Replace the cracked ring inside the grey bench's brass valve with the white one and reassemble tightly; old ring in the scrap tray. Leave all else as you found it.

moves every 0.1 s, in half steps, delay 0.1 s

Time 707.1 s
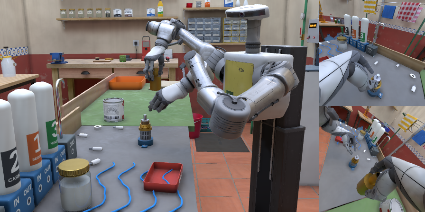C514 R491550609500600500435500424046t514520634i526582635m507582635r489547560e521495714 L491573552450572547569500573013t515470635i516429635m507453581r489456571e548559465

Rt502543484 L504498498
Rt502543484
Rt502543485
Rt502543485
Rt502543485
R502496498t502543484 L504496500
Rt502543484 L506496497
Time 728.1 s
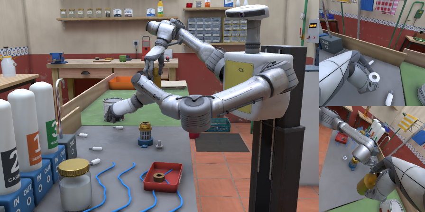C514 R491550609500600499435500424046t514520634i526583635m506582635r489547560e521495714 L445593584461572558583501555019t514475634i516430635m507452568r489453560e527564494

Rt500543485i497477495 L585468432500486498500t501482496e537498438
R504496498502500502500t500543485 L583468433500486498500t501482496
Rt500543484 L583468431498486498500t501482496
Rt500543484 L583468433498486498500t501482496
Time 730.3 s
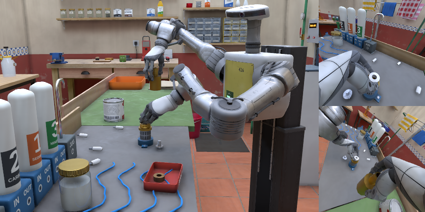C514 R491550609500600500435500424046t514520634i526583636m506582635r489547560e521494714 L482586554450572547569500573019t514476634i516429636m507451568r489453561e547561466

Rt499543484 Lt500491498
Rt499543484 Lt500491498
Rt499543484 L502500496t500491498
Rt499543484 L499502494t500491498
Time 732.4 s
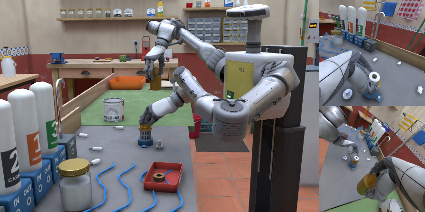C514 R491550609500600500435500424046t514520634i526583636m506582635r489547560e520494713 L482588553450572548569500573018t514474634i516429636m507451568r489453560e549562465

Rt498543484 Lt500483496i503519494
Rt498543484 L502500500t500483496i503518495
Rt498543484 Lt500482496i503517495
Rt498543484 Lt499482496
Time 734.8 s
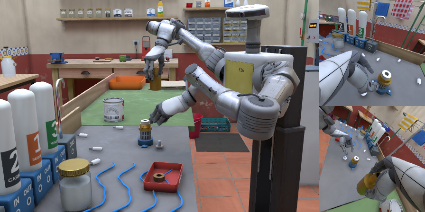C514 R492550608500600500435500424046t514520634i526583636m506582635r489547560e521494714 L495585542456572553578501563019t514475635i517428636m507453580r489457571e568556451

Rt498543484 L541548467500512500500t500494499i500506499r500500499
Rt497543484 L528540479500508498500t500499500i499501500r501500500
Rt497543484 L517526486i500501500r501500500
Rt497543484 L509514493500502500500t500499500i500498500r500500501
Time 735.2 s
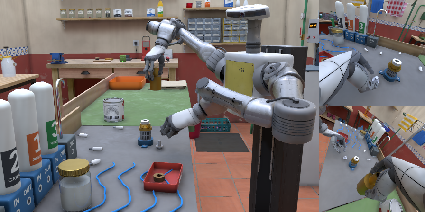C514 R492550608500600500435500424046t514520634i526583636m506582635r489547560e521494714 L504594535462573557584501555013t515471634i517431635m507453580r489457571e586556444

Rt497543484 Lr499500500
Rt497543484m501479493 L504500500
Rt497543484
Rt497543484i497477494
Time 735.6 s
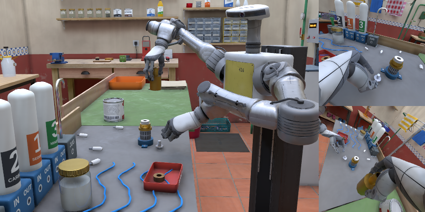C514 R491550608500600500435500424046t514520634i526583636m507582635r489547560e521494713 L505596534462573558584501554013t515470634i517430635m507453580r489457571e589556443

Rt497543484
Rt497543484 L500500500
Rt497543484 L492504503
Rt498543484 L485510508
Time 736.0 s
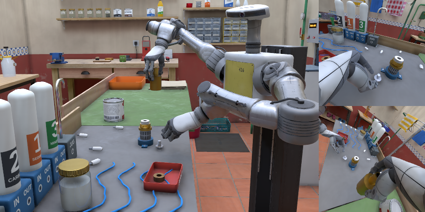C514 R491550608500600500435500424046t514520634i526582635m508582635r489547560e521494713 L505597533462573558584500554013t515470634i517430635m507453580r489457571e589557443

Rt498543484 L473518511
Rt498543484 L467522514
Rt498543484 L471522513
Rt498543484 L483522512
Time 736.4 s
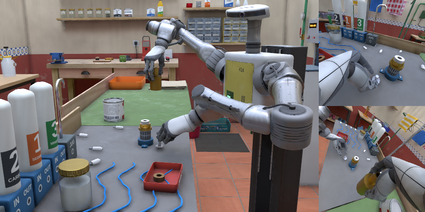C514 R491550608500600500435500424046t514520634i526582635m508582635r489547560e521494713 L500600536463573558584500554013t515470634i517430635m507453580r489457571e584561445

Rt498543484 L493520509
Rt498543484 L497516508
Rt498543484m499479493 L498508504t501496500i500504500
Rt498543484 L500502502
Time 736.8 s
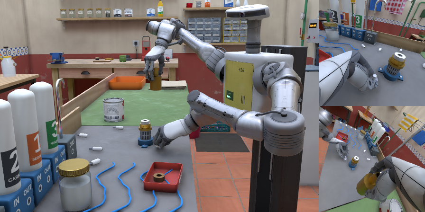C514 R491550608500600500435500424046t514520634i526582635m508582635r489547560e521494714 L497605538462573558584500554013t515470634i517430635m507453580r489457571e581566447

Rt498543484 Lt501496500i500504500
Rt498543485 Lt500497500i500504500
Rt498543485 Lt500497500i500504500
Rt498543485 Lt500497500i500504500
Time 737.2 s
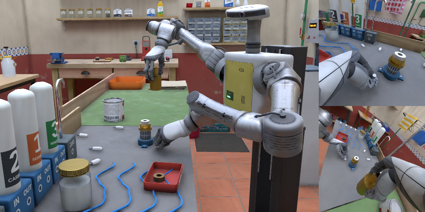C514 R491550608500600500435500424046t514520634i526582635m507582635r489547560e521494714 L496606538462573558584500554006t516465634i517434635m507453580r489457571e581566447

Rt498543485 Lt501497500i501504500
Rt498543485 L502500500t499500500i500501500
Rt498543485 Lt500494498i501507497m500500499r500500499
Rt498543485 Lt501487496i502513495m500500496r500500497
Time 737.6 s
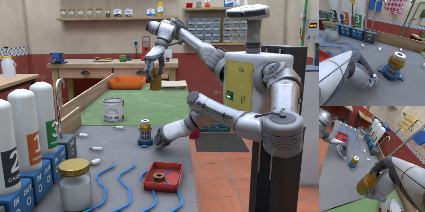C514 R491550608500600500435500424046t514520634i526582635m507582635r489547560e521494714 L496606538462573558584500554003t516464634i517437636m507453580r489457571e581566447

Rt498543485 Lt502483494i503515494
Rt498543485 Lt501484495m500500497r500500497
Rt498543485 Lt501484495m500500497r500500497
Rt498543485 Lt501485495i502515494m500500497r500500497
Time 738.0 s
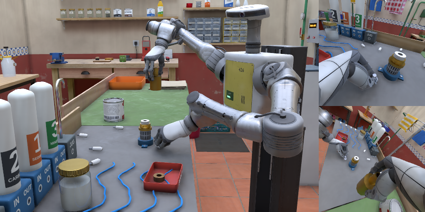C514 R491550608500600500435500424046t514520634i526582635m507582635r489547560e521494714 L496606538462573558584500554000t517462634i518439635m507452576r489457568e581567447

Rt498543485 L502492502t501485495m500500497r500499497
Rt499543485i497478495 L502480502t501485495m500500497r500499497
Rt499543485 L500466502t501485495m500500497r500499497
Rt499543485 L498448504500498500500t501485495m500500497r500499497
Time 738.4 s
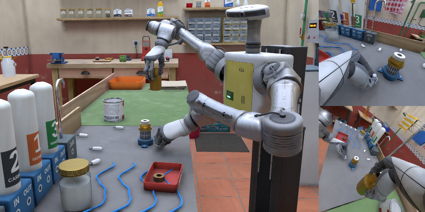C514 R491550608500600500435500424046t514520634i527582635m507582635r489547560e521494714 L496604538462573558584500554000t517462634i517439635m507452573r489456564e580566447

Rt499543485 L495432509500496500500t501485495m500500497
Rt499543485 L486418518500492500500t501485495m500499497r500499498
Rt499543485 L475412531500488500500t501485495r500498499
Rt499543485 L463420544500482500500t501485495
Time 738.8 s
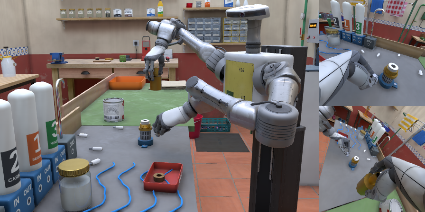C514 R492550608500600500435500424046t514520634i527582635m507582635r489547560e521494714 L494591540460572556582500557000t517462634i517439635m507452569r489455561e574559448

Rt499543485 L455436553500478500500t501485495
Rt499543485 L454460555500476500500t501485495
Rt499543485 L463484546500480500500t501485495
Rt499543485 L481506526500488502500t501485495
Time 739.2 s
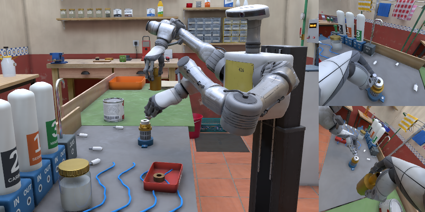C514 R491550609500600500435500424046t514520634i527582635m507582635r489547560e521494713 L485577550453573550573500569001t517462634i517439635m507451568r489453560e552555461

Rt499543485 L497514508t501485495
Rt499543485 L502510500t501485495
Rt499543485 L504504498t501485495
Rt499543485 Lt501485495
